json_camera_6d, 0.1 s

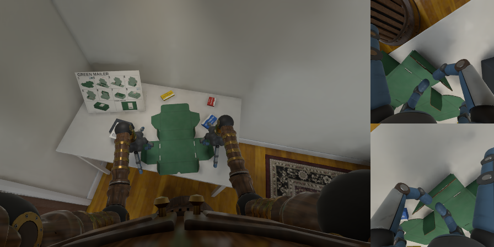R 166 133 1153, -13 48 87, -99 0 -15, 18, tips 0 -14 155, 145 0 159, 0 24 163, -145 0 159. L -268 163 1133, 13 47 87, -99 13 8, 19, tips 0 15 157, 146 0 157, 0 -24 163, -143 0 160. Base. Camera 1140, 0 -48 -88
{"right": {"position": [0.166, 0.133, 1.153], "rotation": [0.076, 0.875, -0.477, -0.988, 0.002, -0.152], "gripper": 0.018, "thumb": [0.000, -0.014, 0.155], "index": [0.145, 0.000, 0.159], "middle": [0.000, 0.024, 0.163], "ring": [-0.145, 0.000, 0.159]}, "left": {"position": [-0.268, 0.163, 1.133], "rotation": [0.080, 0.874, -0.479, -0.988, 0.132, 0.076], "gripper": 0.019, "thumb": [0.000, 0.015, 0.157], "index": [0.146, 0.000, 0.157], "middle": [0.000, -0.024, 0.163], "ring": [-0.143, 0.000, 0.160]}, "base": [0.000, 0.000, 0.000]}

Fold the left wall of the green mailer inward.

{"right": {"position": [0.179, 0.126, 1.143], "rotation": [0.077, 0.875, -0.479, -0.987, 0.000, -0.159], "gripper": 0.022, "thumb": [0.000, -0.018, 0.160], "index": [0.147, 0.000, 0.157], "middle": [0.000, 0.024, 0.163], "ring": [-0.147, 0.000, 0.157]}, "left": {"position": [-0.282, 0.159, 1.122], "rotation": [0.079, 0.874, -0.480, -0.987, 0.135, 0.083], "gripper": 0.023, "thumb": [0.000, 0.019, 0.162], "index": [0.147, 0.000, 0.158], "middle": [0.000, -0.023, 0.163], "ring": [-0.147, 0.000, 0.157]}, "base": [0.000, 0.000, 0.000]}
